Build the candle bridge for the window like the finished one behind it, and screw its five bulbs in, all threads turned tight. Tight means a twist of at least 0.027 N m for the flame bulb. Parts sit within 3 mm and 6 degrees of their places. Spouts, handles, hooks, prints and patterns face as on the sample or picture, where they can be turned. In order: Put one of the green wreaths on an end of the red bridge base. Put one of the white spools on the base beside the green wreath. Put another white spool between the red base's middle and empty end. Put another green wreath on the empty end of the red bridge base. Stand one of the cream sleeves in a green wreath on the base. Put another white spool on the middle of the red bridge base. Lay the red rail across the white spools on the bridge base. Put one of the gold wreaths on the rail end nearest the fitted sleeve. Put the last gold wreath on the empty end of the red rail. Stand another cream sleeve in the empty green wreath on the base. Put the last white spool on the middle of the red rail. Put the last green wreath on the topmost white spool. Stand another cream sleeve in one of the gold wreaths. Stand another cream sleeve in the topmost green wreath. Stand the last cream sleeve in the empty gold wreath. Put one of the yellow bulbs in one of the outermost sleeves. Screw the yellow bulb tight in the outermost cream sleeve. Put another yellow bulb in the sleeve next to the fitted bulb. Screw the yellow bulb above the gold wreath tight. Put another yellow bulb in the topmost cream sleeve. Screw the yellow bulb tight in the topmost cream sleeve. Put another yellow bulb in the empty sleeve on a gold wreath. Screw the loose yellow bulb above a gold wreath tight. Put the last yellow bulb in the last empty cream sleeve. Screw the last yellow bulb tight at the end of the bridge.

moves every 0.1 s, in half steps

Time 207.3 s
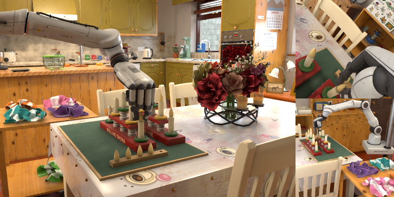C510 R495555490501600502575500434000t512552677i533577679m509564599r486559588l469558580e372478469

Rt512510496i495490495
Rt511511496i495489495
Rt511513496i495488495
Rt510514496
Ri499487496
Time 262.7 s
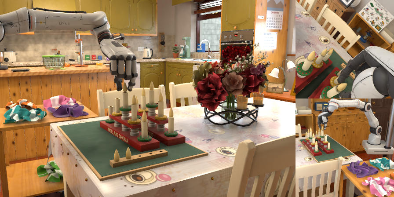C510 R478533524503600498569497428003t508549676i535582678m509563600r486558588l470558580e368482484

Rt502510499i500491498
Rt509512499i495488497
Rt510511498i494487496
Rt511506499i495492497
hold
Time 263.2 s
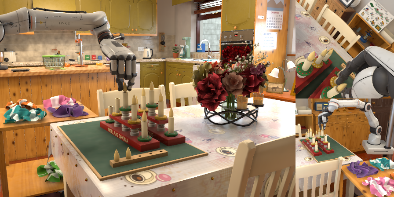C510 R478533524503600498569497428000t508557676i534576678m509563600r486558588l470558580e368482484

Rt512506498i496492496
Rt512508497i495491496
R498500499t511509497i494490496
Rt512511496i495489495
Ri496488496
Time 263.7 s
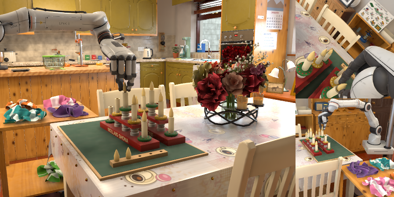C510 R478533524503600498569496428000t516551676i526581679m509563600r486558588l470558580e368482484

Rt510513495
hold
Rt503498500i499502500
Rt501495500i499505500
Rt500495500
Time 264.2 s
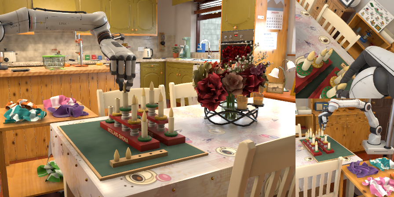C510 R478533524503600498569496428005t522548676i522584679m509563600r486558588l470558580e368482484

R498498499t494498500i505502500
Rt488503500i511498500
Rt485507500i514494500
Rt489508499i510492499
Rt498509499i503491498
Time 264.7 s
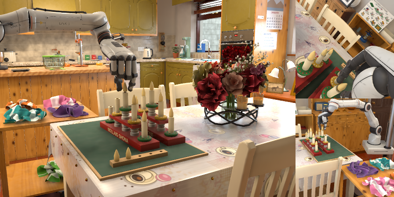C510 R478533524503600498569497428000t506551676i536581679m509563600r486558588l470558580e368482484

Rt506511499i496489497
Rt511512499i494487497
Rt511507500i495491498
Rt511506499i496492497
Rt512507498i496492496
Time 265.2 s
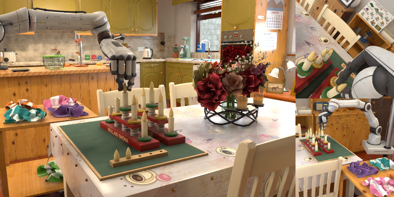C510 R478533524503600498569496428000t509556676i534577679m509563600r486558588l470558580e368482484

Rt512508497i495491495
Rt512509496i495490495
Rt512510496i495489495
Ri495488496
Rt511513496
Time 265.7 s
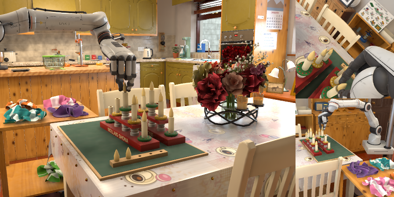C510 R478533524503600498569497428000t516551676i527581678m509563600r486558588l470558580e368482484

hold
Rt502499500i499500500
Rt501496499i499503499
Rt501495499i500504499
Rt497497499i503503499
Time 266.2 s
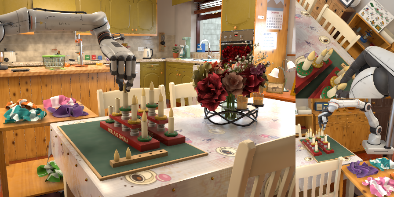C510 R478533524503600498569497428005t522547676i522585678m509563600r486558588l470558580e368482484

R497498497t490500500i509500500
Rt485505500i513495500
Rt486508500i512493500
Rt494509500i505492500
Rt503511499i498490498
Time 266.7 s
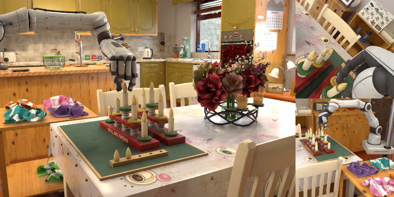C510 R478533524503600498569497428000t505552676i537580678m509563600r486558588l470558580e368482484

Rt510512499i494487497
Rt512507499i495490497
Ri496492497
Rt511506499i496491497
Rt511507498i495491496
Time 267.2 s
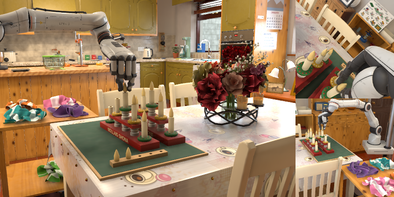C510 R478533524503600498569496428000t510555676i533578679m509563600r486558588l470558580e368482484

Rt512508497i495490495
Rt512509496i495489495
Rt511511496i495488495
Rt511512496i496487495
hold
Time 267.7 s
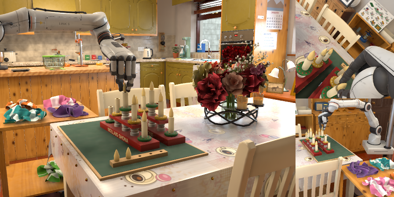C510 R478534524503600498569497428001t519550676i524582679m509563600r486558588l470558580e368482484

Rt504499500i499500500
Rt502497500i499502500
Rt501495500i499504500
Rt499496499i501503499
Rt492499500i506501500
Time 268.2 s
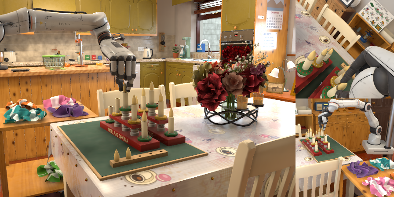C510 R478534525503600498569497428008t522546676i522586678m509563600r486558588l470558580e368482484

Rt487503500i512497500
Rt485508500i513493500
Rt491508499i509492499
Rt500510499i501491498
Rt508511499i496489497
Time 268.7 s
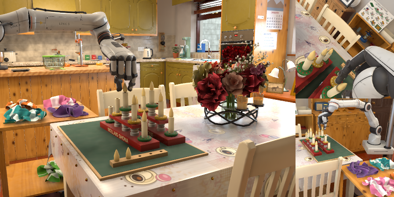C510 R478534524503600498569497428000t506554675i537578678m509563600r486558588l470558580e368482484

Rt511512499i494487497
Rt511506500i495491498
hold
Rt511507498i495491496
Rt511508497i495491495
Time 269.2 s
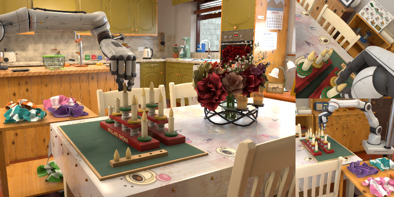C510 R478533524503600498569496428000t511554677i533578679m509563600r486558588l470558580e368482484

Rt512509496i494490495
Rt512510496i495489495
Rt511512495i496488495
Rt510513495
R498498499
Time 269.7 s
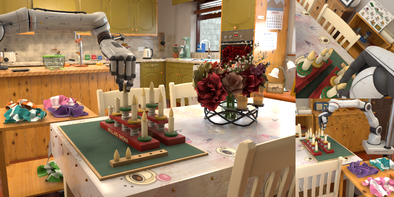C510 R478534524503600498569497428001t520550676i524583678m509563600r486558588l470558580e368482484

Rt502498500i498501500
Rt501495500i498504500
Rt500495500i499504500
Rt495497500i504502500
Rt489502500i510499500
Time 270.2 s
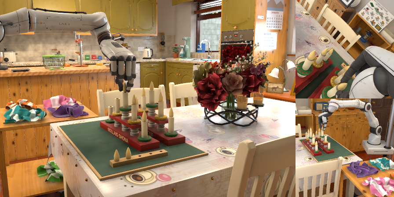C510 R478534525503600498569497428008t520545676i523586678m509563600r486558588l470558580e368482484

Rt485506500i513495500
Rt488508500i511493500
Rt496509500i504492499
Rt505511499i497489498
Rt510513498i494487496
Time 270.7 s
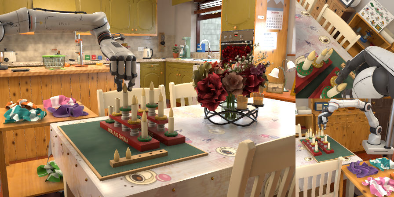C510 R478534524503600498569497428000t506554676i537578678m509563600r486558588l470558580e368482484

Rt511507499i495491497
Rt511506499
Rt511506498i496491496
Rt511507498i495491496
Rt512509497
